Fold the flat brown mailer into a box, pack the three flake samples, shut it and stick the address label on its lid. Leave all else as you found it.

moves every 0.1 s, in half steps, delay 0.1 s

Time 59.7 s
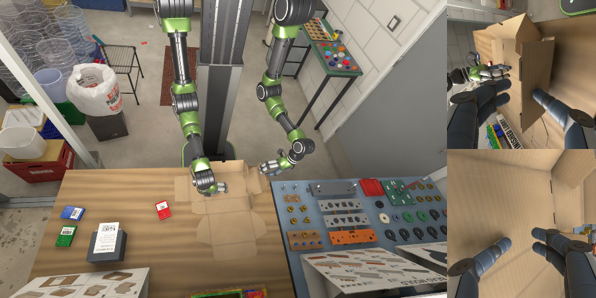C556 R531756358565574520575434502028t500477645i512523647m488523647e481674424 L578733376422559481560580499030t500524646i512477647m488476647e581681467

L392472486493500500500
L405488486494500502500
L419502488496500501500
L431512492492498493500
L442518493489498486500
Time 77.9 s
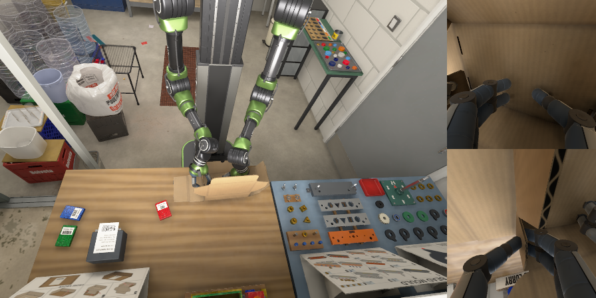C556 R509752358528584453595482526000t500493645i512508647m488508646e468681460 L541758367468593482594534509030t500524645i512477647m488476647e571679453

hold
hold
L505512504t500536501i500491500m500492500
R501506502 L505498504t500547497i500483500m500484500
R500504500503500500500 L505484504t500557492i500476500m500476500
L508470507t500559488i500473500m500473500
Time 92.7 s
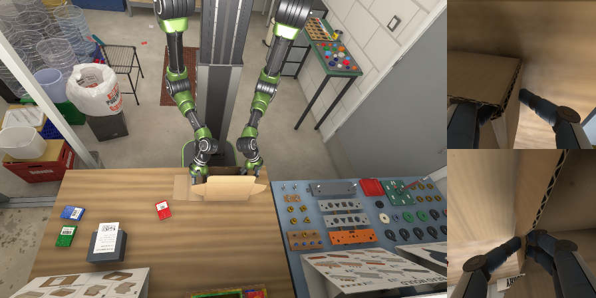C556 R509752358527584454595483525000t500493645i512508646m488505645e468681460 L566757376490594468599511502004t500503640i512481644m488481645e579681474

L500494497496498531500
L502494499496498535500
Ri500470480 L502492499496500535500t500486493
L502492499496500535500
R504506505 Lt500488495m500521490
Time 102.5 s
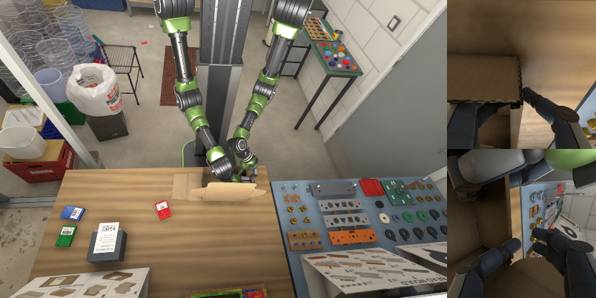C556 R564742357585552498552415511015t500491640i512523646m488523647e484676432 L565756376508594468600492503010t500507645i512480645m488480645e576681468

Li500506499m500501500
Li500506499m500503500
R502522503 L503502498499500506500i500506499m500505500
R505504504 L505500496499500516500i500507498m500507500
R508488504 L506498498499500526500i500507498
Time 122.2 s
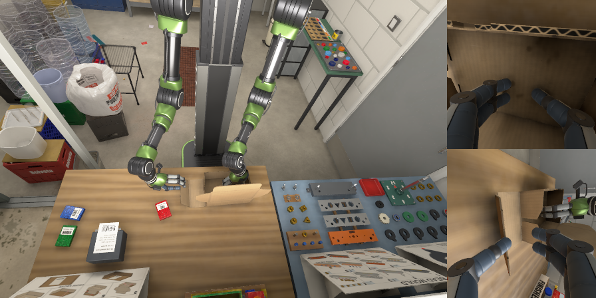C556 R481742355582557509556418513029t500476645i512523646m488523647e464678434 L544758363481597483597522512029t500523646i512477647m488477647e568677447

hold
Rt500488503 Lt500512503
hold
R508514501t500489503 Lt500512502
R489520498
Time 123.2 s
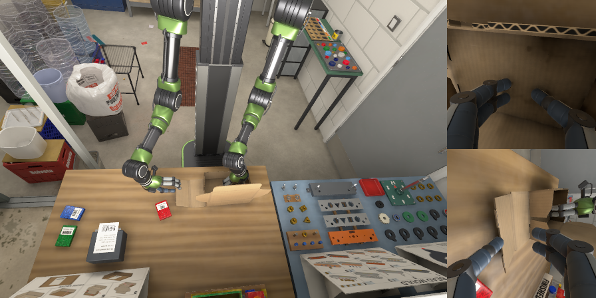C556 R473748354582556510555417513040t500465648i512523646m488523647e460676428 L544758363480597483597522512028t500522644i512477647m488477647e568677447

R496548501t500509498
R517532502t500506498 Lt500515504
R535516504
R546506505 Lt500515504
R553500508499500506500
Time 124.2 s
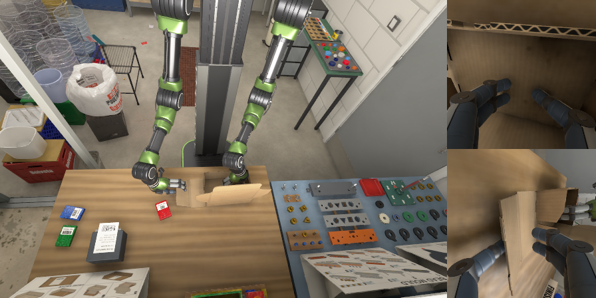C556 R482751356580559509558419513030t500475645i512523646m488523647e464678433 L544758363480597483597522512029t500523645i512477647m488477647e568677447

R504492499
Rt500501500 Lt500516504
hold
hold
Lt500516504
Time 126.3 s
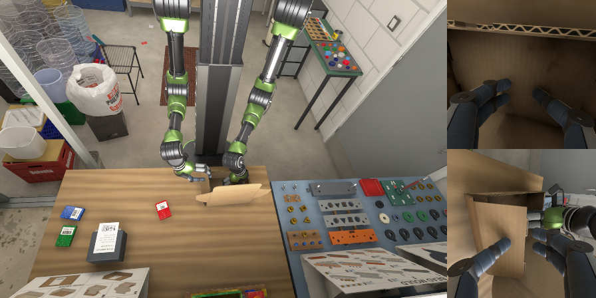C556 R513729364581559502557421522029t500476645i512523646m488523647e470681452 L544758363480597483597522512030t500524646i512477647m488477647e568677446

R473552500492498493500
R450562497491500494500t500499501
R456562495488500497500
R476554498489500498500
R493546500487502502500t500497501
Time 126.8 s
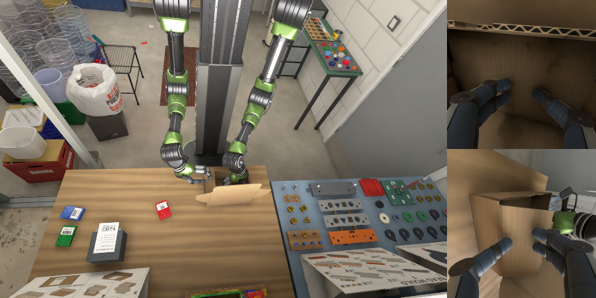C556 R508739364583556499554420527028t500477645i512523646m488523647e469681454 L543758363480597483597522512030t500524646i512477647m488477647e568677447

R507536502482508523500t500499500
R516528505478514547500i500498500
R522524506474522562500i500496500 Lt500517502
R524524505472524569500i500494500
R521530502473524560500
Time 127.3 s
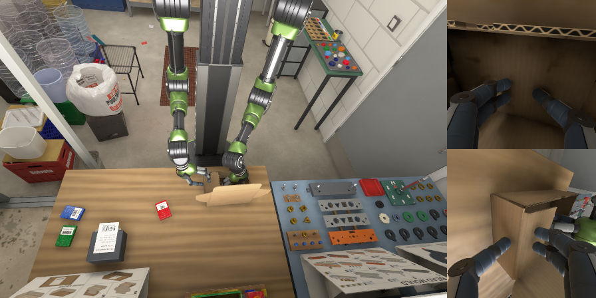C556 R509746365567573485573439531031t500476646i512526647m488523647e468681462 L543758363480597483597522512030t500524645i512477647m488477647e568677446

R517532500474520549500i500494499
R512526499483514530500i500494499
R506514498490508517500i500494499
R503506498 Lt500517504
hold
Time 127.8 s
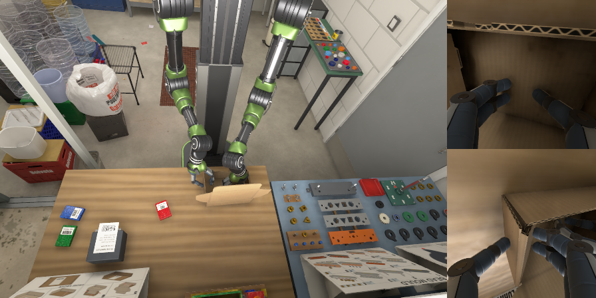C556 R511751365543584468589465529030t500476646i512523647m488523647e467681463 L543758363480597483597522512030t500524645i512477647m488477647e568677446

hold
hold
R502514496498506514500i500499500m500494500
R501524492495512526500
R500532490492516536500i500499500
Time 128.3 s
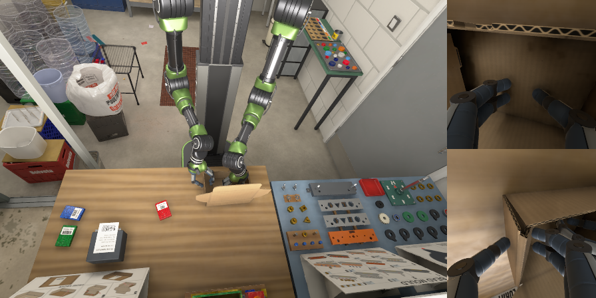C556 R511752365539586467591469527029t500476646i512522647m488521647e467681462 L543758363480597483597522512030t500524645i512477647m488477647e568677446

R500532490490516537500i500499500m500494500
R500522493493512528500t500507498i500494498m500494498
R501512494t500519493i500485495m500485494 Lt500517504
Rt500529486i500477491m500477489
Rt500526486i500477491m500476489
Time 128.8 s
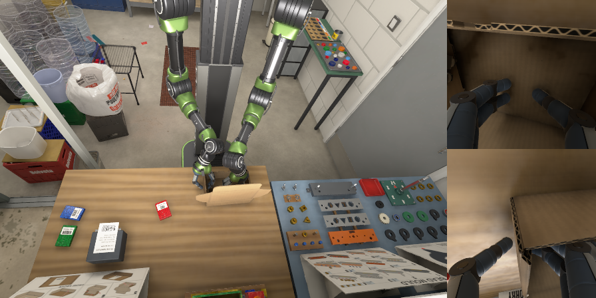C556 R511756363519590460597488520014t500485643i512517645m488515646e470681457 L544758363480597483597522512029t500524645i512477647m488477647e568677447

R499498498501500492500t500524487i500479491m500476489
R499496498503500480500t500522489
R496494498504500469500t500522489i500482492
R496492498505502466500m500478489
R496492498504502465500m500477488
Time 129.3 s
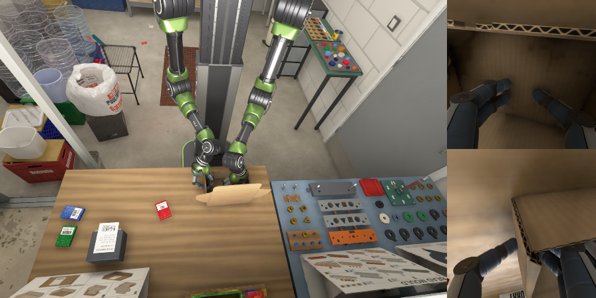C556 R510757363526589462596480520006t500489641i512512644m488512645e469681458 L544758363480597483597522512030t500524645i512477647m488477647e568677447

R496490498505500466500
R499490498504500475500
R500492500502500489500t500520490i500482491m500475487
R503494500499502506500
R504496499496502518500m500474486 L504524505t500518504
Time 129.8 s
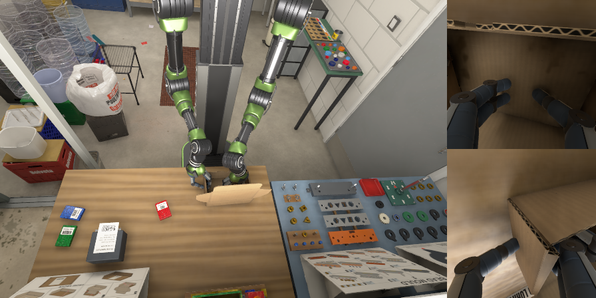C556 R510756363543583464590462519006t500489641i512512645m488513646e467681461 L544758362480597483597522512030t500524645i512477647m488477647e568677447

R506496501496502528500
R507498500494500532500
R507498500495500534500
R507498500496500531500
R506498501497500522500
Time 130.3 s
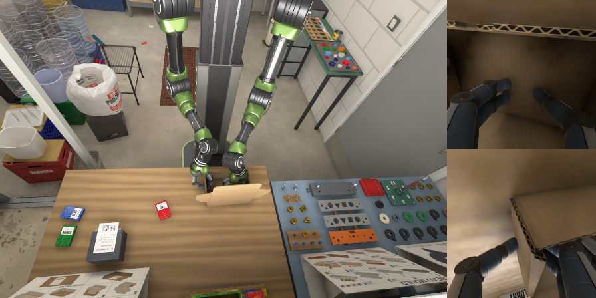C556 R510757363525589461596481520005t500489641i512511644m488511646e469681457 L543758362480597483597522512030t500524646i512477647m488477647e568677447

hold
Rm500478488
hold
hold
L504510505
L504494505
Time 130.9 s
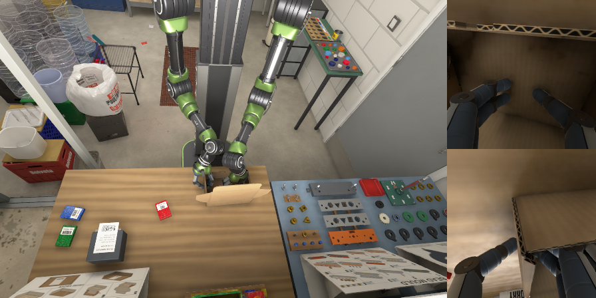C556 R510757363519590460597489520005t500488642i512510644m488510645e470681456 L543758362480597483597522512030t500524646i512477647m488477647e568677447

L505480504t500516503
R501498502t500522488i500482491m500476487 L508466504499500506500
L507434500495502516500t500506500
L504404495492506529500t500492498
L500392490490508537500t500486497
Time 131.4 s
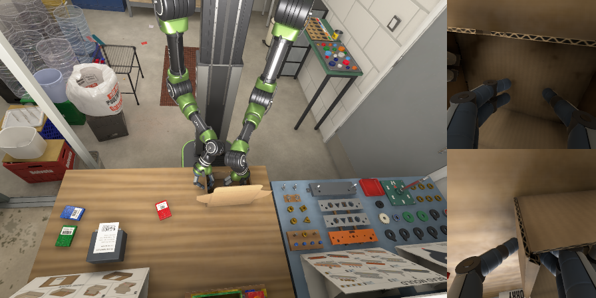C556 R511757362519590461597489520003t500490641i512510644m488509645e470681457 L544751362475595482595527512045t500539649i512477647m488477647e571678451

L495398486490508540500t500487497
L482420483491508542500t500492498
L471444482492508543500t500496499
L460466480495508546500
L452480479495508546500
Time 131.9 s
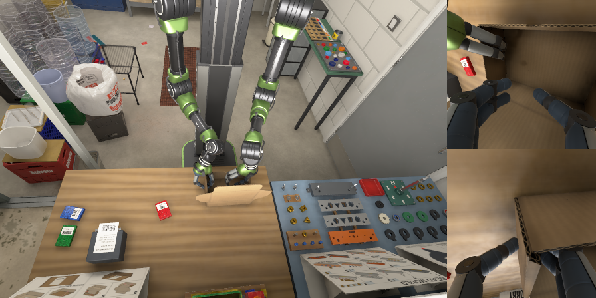C556 R511757363519590461597489520003t500490641i512510644m488509645e470681457 L541734359451584479586551505031t500525646i512477647m488477647e574679454

L443488478496506545500
L432494476498506544500
L414504472500504540500
L399514468502504533500
L386520465503502528500
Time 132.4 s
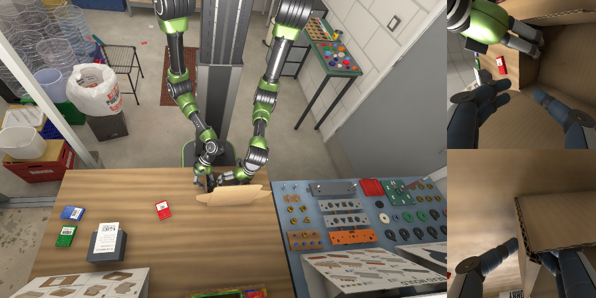C556 R511757363519590460597489520003t500490641i512510644m488509645e470681457 L526732353424562481564577500030t500524646i512477647m488477647e573678448

L389522468504502522500
L419518478
hold
L484502499501500502500
hold
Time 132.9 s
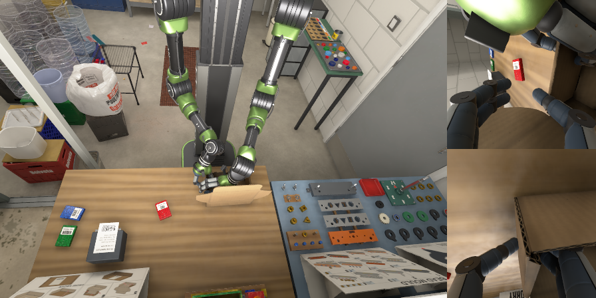C556 R511757362519590461597489520003t500490641i512510644m488509645e470681457 L509735348417553483554584501030t500524646i512477647m488477647e569674439

Rt500521490
hold
hold
L500500503
L499502506
hold
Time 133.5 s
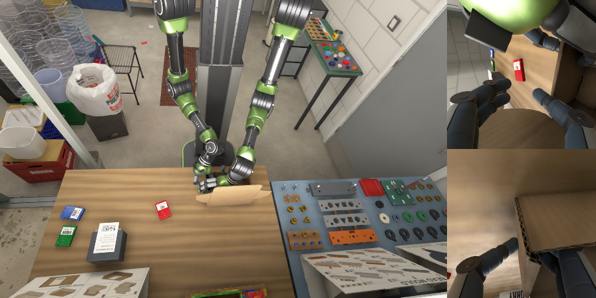C556 R511757363519590461597489520003t500490642i512510644m488509645e470681457 L508735348417553483554584501030t500524646i512477647m488477647e569674439

hold
hold
hold
L511508502498502501500
R501500502498500501500 L520518500498504501500
R501500502499500508500 L523526500
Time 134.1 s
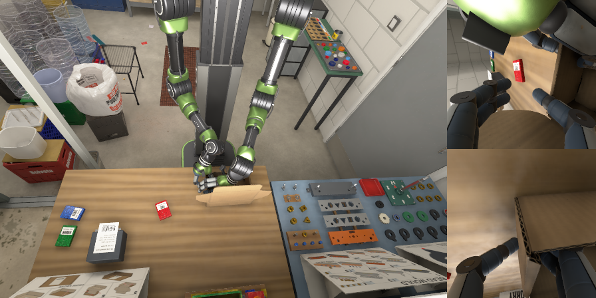C556 R511757363518590461597489520003t500490642i512510644m488509645e470681457 L509736348417553483554584501030t500524646i512477647m488477647e569674439

R502500503498500514500 L520530500498502501500
R504500502497500520500 L515534504
R504502502497500522500 L514538505t500507502
R503502500497500522500 L514538505t500513503
R503504500498500521500 L511538504t500519505
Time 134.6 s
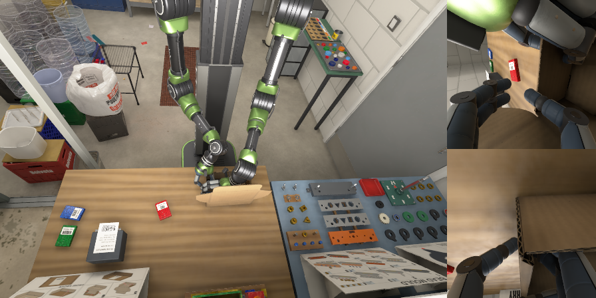C556 R511757363508591459598500520003t500489642i512510644m488509645e473681453 L512741348416552484553585499015t500509641i512477647m488477647e570674438

L509532506t500525507
R501502502499500508500 Lt500531509
Lt500537510
Lt500541510
Lt500545509
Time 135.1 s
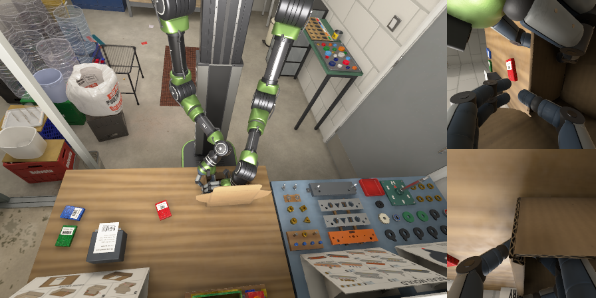C556 R511757363501591458598508520003t500489642i512511644m488508645e474681452 L513743348416552484553585498010t500504638i512477647m488477647e570674437

Lt500549508
Lt500551508
hold
hold
hold
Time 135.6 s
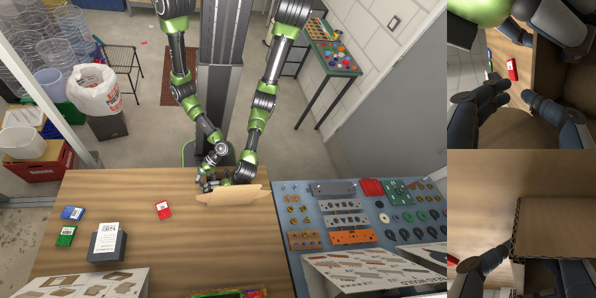C556 R511757363501591457598508520003t500489642i512511645m488509645e475681452 L513742348416552483553585498014t500508640i512477647m488477647e570674437

hold
Rt500512495i500490496m500488494
Rt500499500i500499500m500499500
Rt500498500i500501500m500501500
R500502500m500501500 Lt500548506
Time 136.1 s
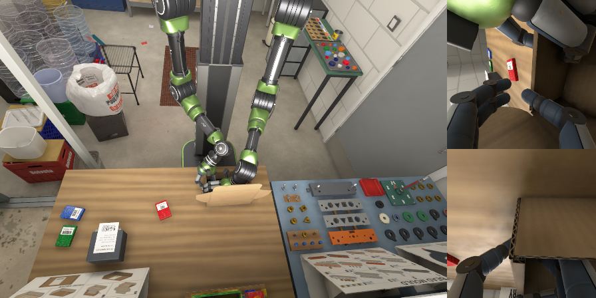C556 R511757363501591458598508520006t500488643i512512645m488510646e474681452 L513742348416552483553585498015t500509641i512477647m488477647e570674437

Ri500500499
hold
Rm500500499
hold
R500500497501500494500t500501500 L502516506
R499498496502500483500 L496492505
R498496497504500475500 L494472505
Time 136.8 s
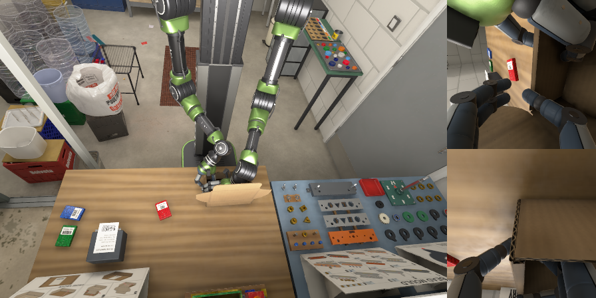C556 R511757363502591458598507520008t500487643i512513645m488511645e474681453 L513741348416552484552585499018t500512642i512477647m488477647e570674438

R496496498504500469500t500502499 L492460503
R496496498502500473500m500499500 L495464504
Rt500501500
L501492504t500517499
R501496502500500497500 Lt500510500
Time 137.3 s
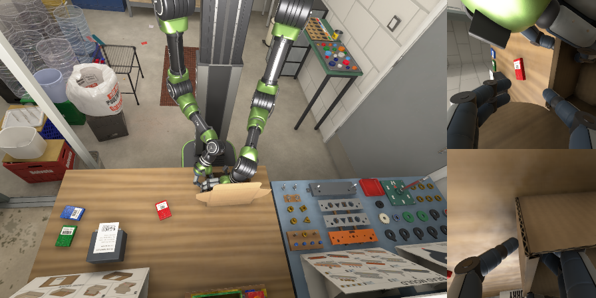C556 R511757363517590460597490520008t500488642i512513645m488512646e470681456 L511734348416552484553585499047t500541648i512477647m488477647e570675439

Rm500497500 Lt500504500
Rm500497499 Lt500499500
Lt500496500
Rt500501499 L501502504t500493500
R500500503 Lt500485499
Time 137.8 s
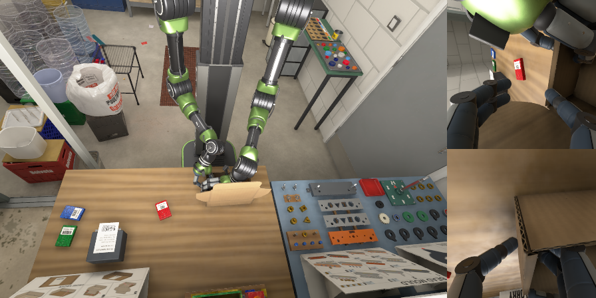C556 R511756362518590460597489520008t500487643i512513645m488511646e470681457 L511734348416552484553585500047t500542648i512477647m488477647e570675440

Lt500485498
Rm500497499 Lt500488498
Rt500498499i500503500m500501499 L501498502
R501500502t500490501i500508501m500510500 L504490502
R502500499498502501500t500487502i500509501m500513500 L511478504
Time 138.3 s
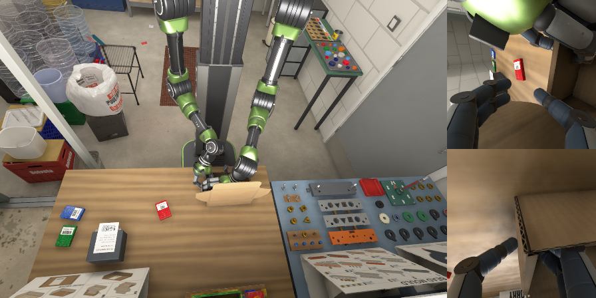C556 R511756363518590460597489520009t500486642i512514645m488511645e470681457 L511734348416552484553585499031t500525646i512477647m488477647e570675440

R502502499500504503500t500490503i500507502m500512501 L542474516496500495500
R502502499t500496502i500504501m500506501 L577474530493500488500
R504500499t500500501 L607478540490498483500
R504494499498504501500 L619480546488498481500
R503466500501502502500i500501500 L618480554486496478500
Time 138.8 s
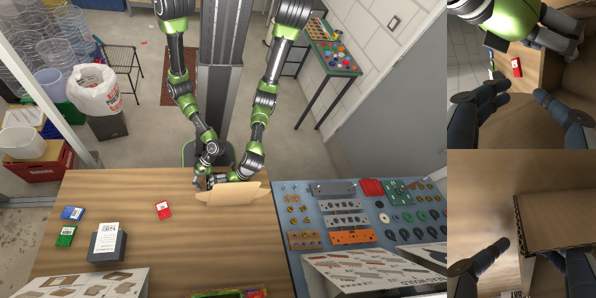C556 R511757362517590460598490518030t500475645i512522646m488523646e471681455 L524729352420557482559581496030t500525646i512477647m488477647e575678450

R500432500504500499500 L611478562486494475500
R498404501515498494500 L608478567487494472500
R497396500524496489500 L604476569488494471500
R499420498523496490500 L606478571488494471500
R500454500 L602478569488494471500
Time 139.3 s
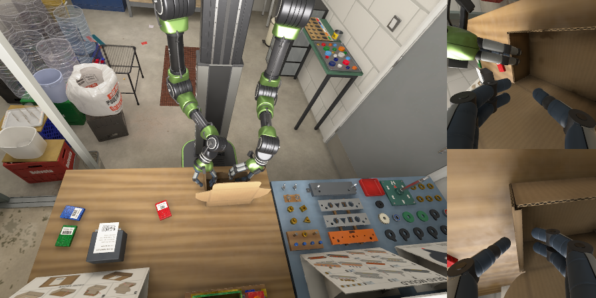C556 R511742362520593468597485518030t500476645i512523646m488523646e471681455 L548725365433569473573568492030t500525646i512477647m488477647e578681469

L576484551492494479500
hold
hold
hold
hold
